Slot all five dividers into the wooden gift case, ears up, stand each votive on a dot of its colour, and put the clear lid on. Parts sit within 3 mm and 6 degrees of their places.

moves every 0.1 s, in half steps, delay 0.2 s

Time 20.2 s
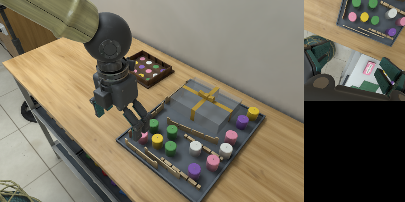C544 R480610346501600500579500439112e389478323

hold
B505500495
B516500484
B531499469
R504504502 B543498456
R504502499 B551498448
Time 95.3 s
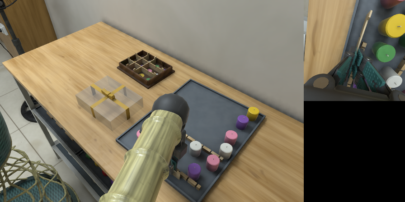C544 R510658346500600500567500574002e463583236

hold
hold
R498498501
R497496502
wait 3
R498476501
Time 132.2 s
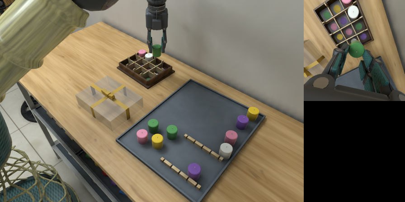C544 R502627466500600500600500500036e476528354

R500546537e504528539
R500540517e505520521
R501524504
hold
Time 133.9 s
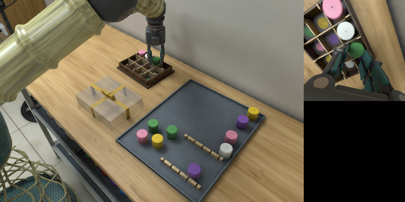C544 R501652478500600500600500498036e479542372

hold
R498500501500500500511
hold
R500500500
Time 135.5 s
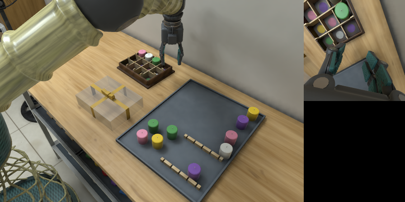C544 R519639456500600501600500498054e483537352

R563500420e512510439
R563500420e512512442
R563500420e510512443
R564498421499502498500e509514444
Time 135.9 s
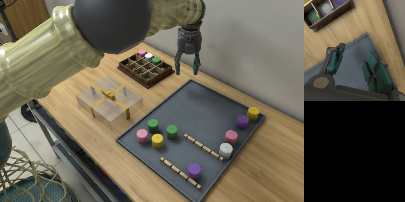C544 R533638438500600501600500497054e486539337

R564498421e508516447
R563500420e508516450
R563500420e505514452
R563500420e504516455
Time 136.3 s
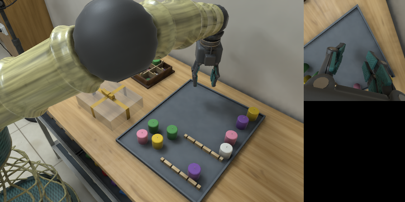C544 R547638421500600501600500497054e488542324

R564500421498502501500e505520459
R564504421e506524461
R562508422e506524464
R556514427e505524469
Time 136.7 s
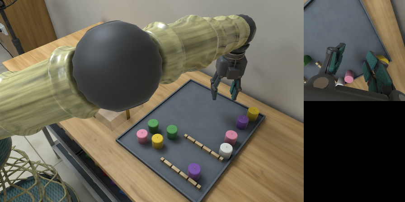C544 R562639403500600500600500496054e489546314

R548520437e505524476
R536528454
R523532473
R511526487
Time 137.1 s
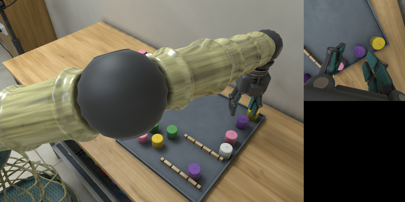C544 R574643387499600500600501496054e491552307

hold
hold
hold
hold
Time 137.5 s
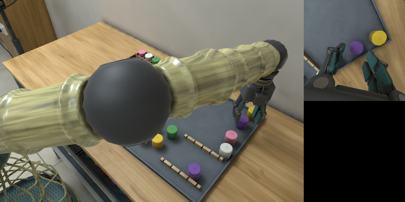C544 R576647385500600500600500496054e492555306

R500514500
R503526500
R503528500
R500520500
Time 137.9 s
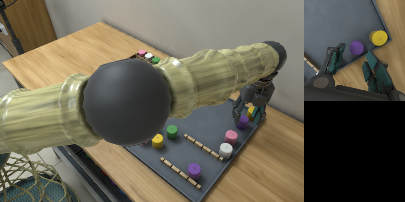C544 R576649385500600500600500496054e492555307

R497510500
hold
hold
R498500501500500500460
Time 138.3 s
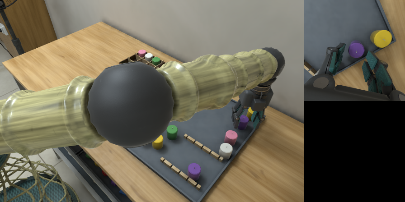C544 R577653385500600500600500496054e493557307

R498498501500500500460
R498498501500500500460
R498498501500500500463
hold
hold
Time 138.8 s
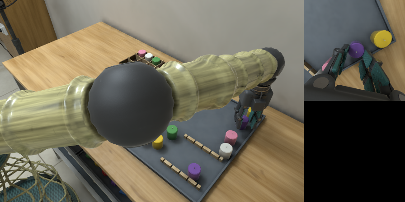C544 R577653385500600500600500496036e493557307

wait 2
R500474500
R500448503e490482490
R489426513e490476493
R480420524
R464430546
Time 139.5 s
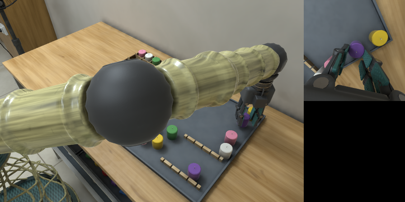C544 R577648385500600500600500496036e492555307

R447444566500500500500
R436464579
R434476583e493474535
R434490586500498500500e496482538
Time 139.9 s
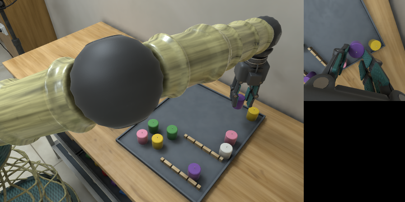C544 R569633394500600500600500496036e489546309

R432496587e495482544
R432498587e493482548
R432496587e492482550
R431498585e493482552
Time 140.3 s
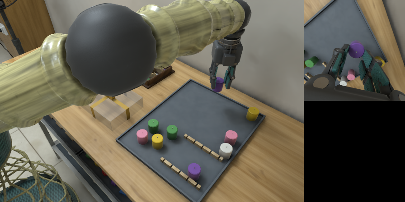C544 R555630412501600500600499496036e487541318

R433498584e493484555
R432500587501498502500e491486559
R432500587e489488563
R434500586500498500500e488490561
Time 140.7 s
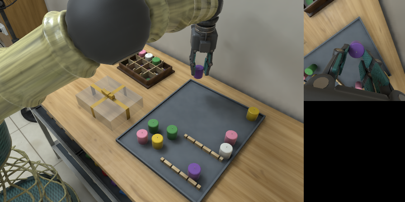C544 R540630431501600500600499496036e485537330

R433502584e487492564
R433506584e486492565
R434510583e484496566
R441518575e488502561
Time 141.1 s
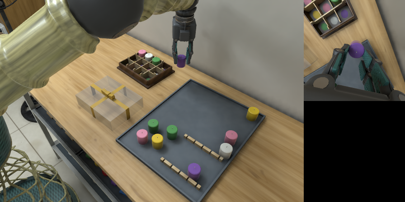C544 R525630450500600500600500498036e483535344

R452524563e492508553
R468530541
R482534523
R493520510
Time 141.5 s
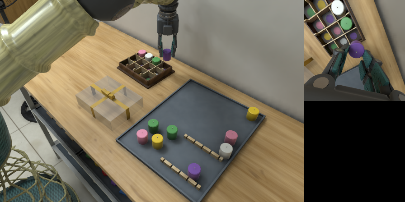C544 R512634466500600500600500498036e480535358

R497506502502500499500
hold
hold
R502512499
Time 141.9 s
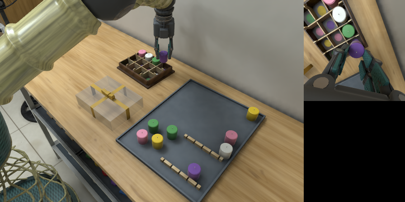C544 R509639470500600500600500498036e480536362

R502526499
R500536500
R498538501
R498538501e509520506
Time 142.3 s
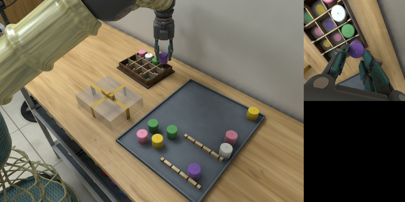C544 R510642469501600500600499498036e480537362

R499534498
R499528498
R498516501
R498508501
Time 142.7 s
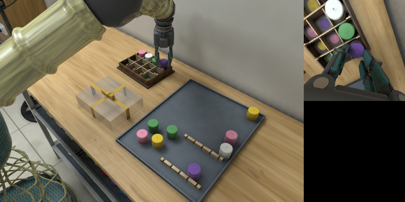C544 R510650469501600500600499498036e482541364

hold
hold
R500498500
R500498500500500500511
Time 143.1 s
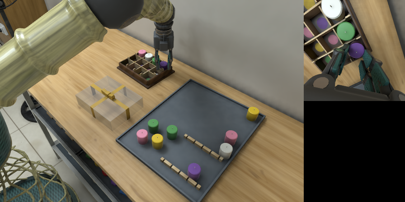C544 R510653469501600501600499498036e482542365

hold
hold
hold
R498496501
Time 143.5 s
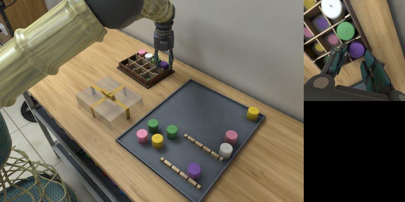C544 R510652469501600501600499498047e482542365

R500478500
R504458495500500500507
R520448480
R537452463e507488458
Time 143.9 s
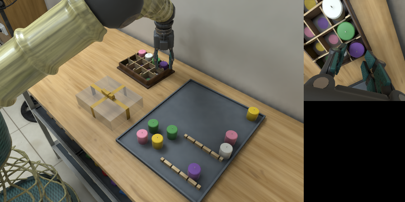C544 R510651469501600501600499498047e482541364

R559462445e514498445
R569476435e515502442
R574486429e516508444
R574492429e517512445
